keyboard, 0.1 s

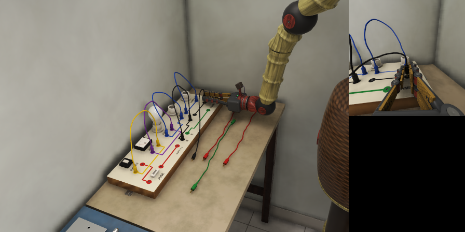R 78 812 1362, -84 10 54, 54 1 84, 12. Base. Camera 878, -5 55 83, 100 9 0

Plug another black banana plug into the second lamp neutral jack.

> d1 x12
